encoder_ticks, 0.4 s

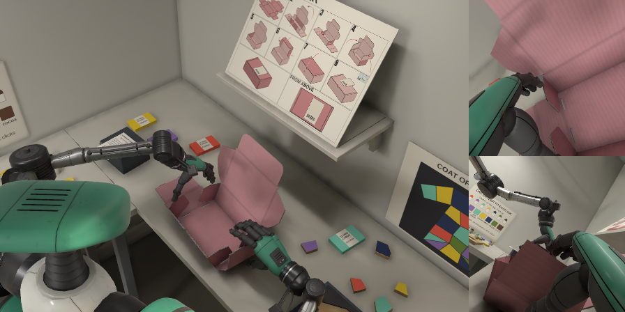R joints 20 27 -10 90 122 -71 -84, 483 -86 894, 14 85 -51, 8 51 86, 92, tips 15 -7 124, 21 100 125, 4 100 126, -12 100 122, -28 100 104. L joints 80 46 -72 99 59 -73 41, 569 146 897, -14 2 -99, -97 20 14, 96, tips 15 22 118, 21 -116 118, 4 -117 118, -12 -117 116, -28 -113 96. Torso joints 223. Base. Camera -201 -534 1972, 60 42 -68, 57 -82 0
2281,2351,1930,3077,3438,1243,1088,92,15,-7,124,21,100,125,4,100,126,-12,100,122,-28,100,104,2958,2571,1224,3177,2724,1214,2516,96,15,22,118,21,-116,118,4,-117,118,-12,-117,116,-28,-113,96,223,0,0,2048

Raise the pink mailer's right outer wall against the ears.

2281,2351,1930,3077,3438,1244,1088,92,16,-7,125,21,100,125,4,101,126,-12,100,121,-28,100,105,2955,2565,1222,3167,2720,1220,2513,96,15,9,121,21,-107,121,4,-111,120,-12,-116,117,-28,-113,96,223,0,0,2048
